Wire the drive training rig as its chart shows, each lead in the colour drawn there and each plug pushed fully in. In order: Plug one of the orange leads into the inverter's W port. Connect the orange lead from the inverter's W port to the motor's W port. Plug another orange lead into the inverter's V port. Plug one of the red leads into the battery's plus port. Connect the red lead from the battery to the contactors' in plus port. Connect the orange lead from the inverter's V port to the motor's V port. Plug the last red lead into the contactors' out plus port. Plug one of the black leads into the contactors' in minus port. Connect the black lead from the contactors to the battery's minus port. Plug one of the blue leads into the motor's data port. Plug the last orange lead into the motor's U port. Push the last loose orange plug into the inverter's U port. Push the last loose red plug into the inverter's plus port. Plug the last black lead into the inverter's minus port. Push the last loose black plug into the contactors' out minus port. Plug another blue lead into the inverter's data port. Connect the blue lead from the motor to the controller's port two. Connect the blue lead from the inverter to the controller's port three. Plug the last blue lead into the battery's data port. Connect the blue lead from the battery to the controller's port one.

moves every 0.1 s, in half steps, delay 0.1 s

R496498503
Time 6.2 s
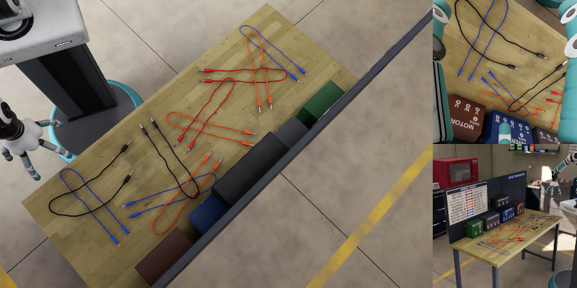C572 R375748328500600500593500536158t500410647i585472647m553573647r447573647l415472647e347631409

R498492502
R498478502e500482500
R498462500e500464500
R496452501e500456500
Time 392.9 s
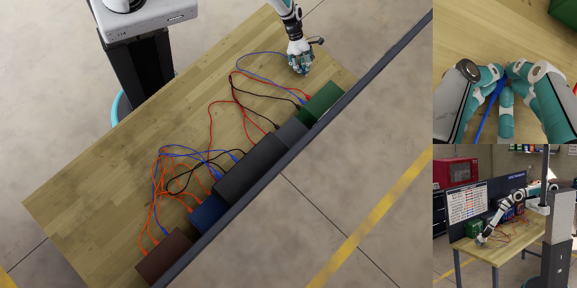C572 R608832447537574444408521467015t500485647i514495648m509512647r491516648l485493648e518709468

Rt500506496i492503494m495493494r506488493l511506493
Rt500513492i482506488m489485488r513479487l522509487
Rt500519487i474509480m485478480r517473478l529513478
Rt500512492i482506487m490485487r511479485l521511485
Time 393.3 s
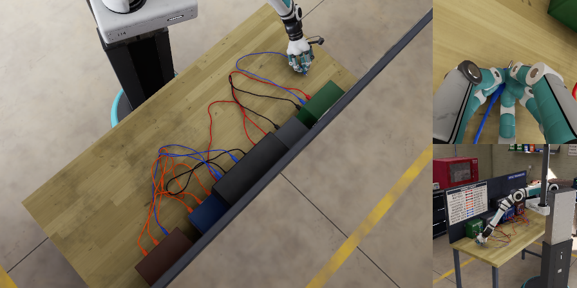C572 R608832447537574444408521467005t500490644i509497644m505507643r495513646l489492645e518709468

Rt500517488i476508480m486480481r514473478l527514478
hold
hold
hold
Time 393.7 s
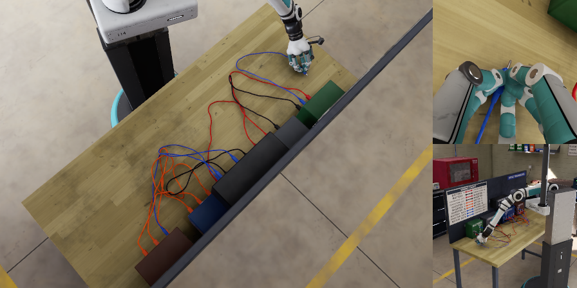C572 R608832447537574444408521467003t500492643i508497644m504506643r496513645l489492645e518709468

R496488499
R493476497
R489464492
R481456485
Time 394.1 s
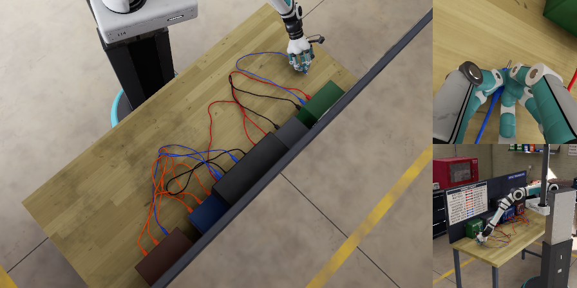C572 R607829447537574444408521467003t500492643i508497644m504506643r496513645l489492645e519706468

R472446476
R462442467
R453438457500498500500
R443438448
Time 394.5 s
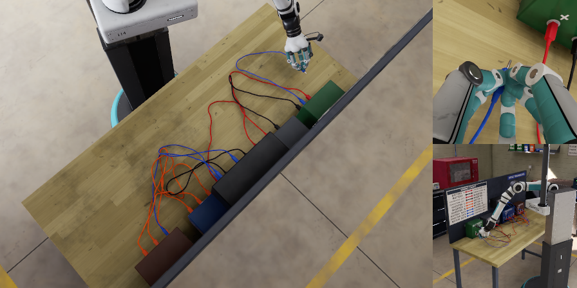C572 R601817441538574444408521466003t500492643i508497644m504506643r496513645l489492645e519690466

R439440445500498500500
R436444441
R436446441498498500500
R436448439
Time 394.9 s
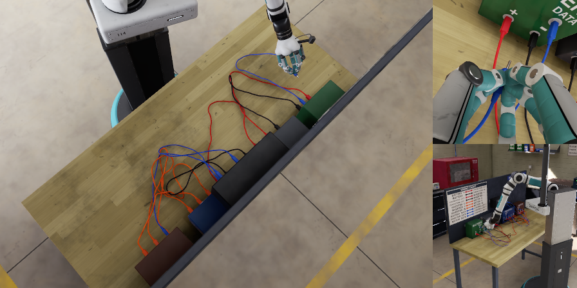C572 R588805429539574445409521464003t500492643i508497644m504506643r496513645l490492645e515671459

R435452437498498500500
R435454437
R433456436500498500500
R433456436500496500500
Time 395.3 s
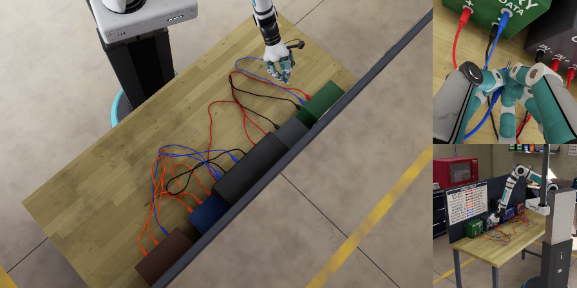C572 R574794415540573445410521462003t500492643i508497644m504506643r496513645l490492645e509656451

R435458433
R435458433498498500500t500513490i479507483m488483484r512476481l523513481
R434460431498498500500t500507495i487505491m491490492r506482489l515510489
R436462431498498498500t500501499i496502497m496496498r501489495l507508496
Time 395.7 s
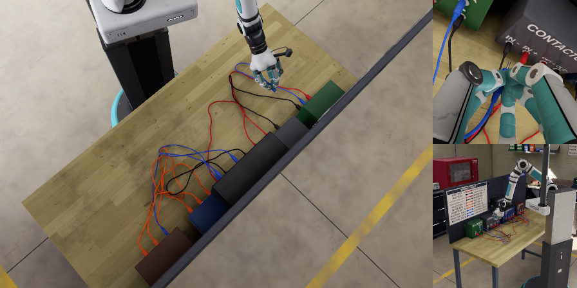C572 R560785400542573446411521460003t500492643i508497644m504506643r496513645l490492645e500645440

R436464429498498498500t500496502i503500501m500502502r496495499l500505500
R438464429498498500500t500497501i503500500m499502501l500505499
R438466427498496500500m499501500
R440468427
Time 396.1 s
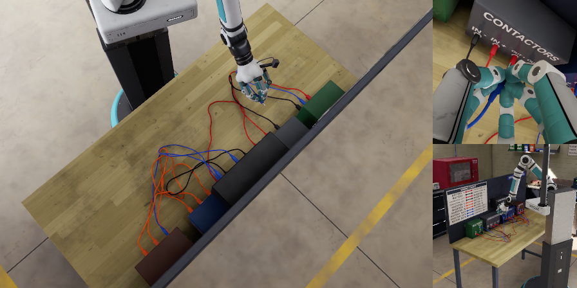C572 R547777384543572446412521457009t500488645i512496645m504508645r492514647l486492647e489636430

R441470424500498498500t500503498i495502497m496496497r503489494l508508495
R445472422498498498500t500511493i483506489m489487489r510480486l519511486
R448476417498498500500t500518487i474509480m484480480r516472476l529515476
R456480416500496500500t500511493i483506488m489486488r511478484l521513485
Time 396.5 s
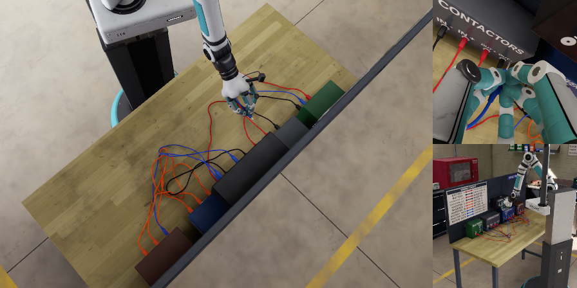C572 R534771367545572447413522455003t500491642i509497643m501505642r493513646l489492645e478631421

R471488420t500503498i492502495m497496497r506486491l511509492
R484496428t500497502i501499501m503504503r501493497l501506499
R501504445t500495502i504499502m505506504r500495498l498505500
R510508464m504506504
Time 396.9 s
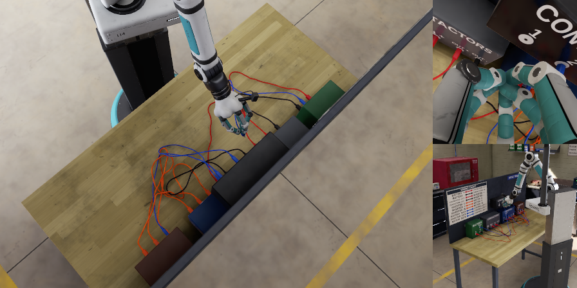C572 R530770349546572448414522454004t500490643i511498644m499504641r492514646l488493646e471631412

R507504483i501499500
R499500496t500503499i494501497m499499499r505490495l506506496
Rt500511493i483505488m491489490r512481486l517509487
Rt500518488i474508480m485481481r518472476l526512478
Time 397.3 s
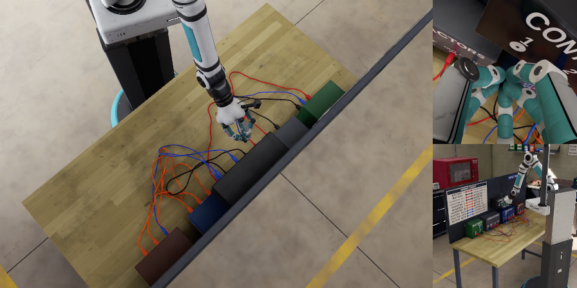C572 R531771346546572448414522454006t500489643i511497644m501506643r491514647l488494645e472633409

Rt500511493i483506488m491489490r513478483l518510486
Rt500503498i493502496m499498499r508484490l508507494
R496498503t500497502i503499502m506506505r501492497l499505500
R497498505t500495502i505498503m507508506r499494498l497504501
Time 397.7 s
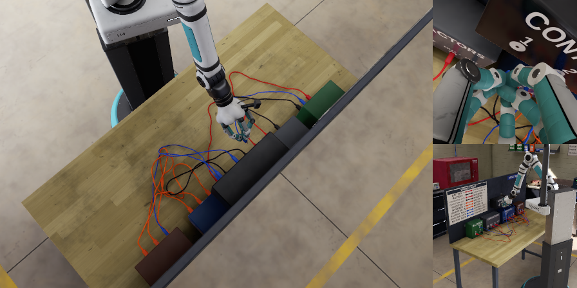C572 R531771346546572448414522454003t500490642i509499642m496502639r494514646l489495644e472633409

hold
Rt500498501i501499500l500503500
Rt500508496i488503493m496496496r508484490l512506493
Rt500516490i478507483m489486486r515475480l523509483
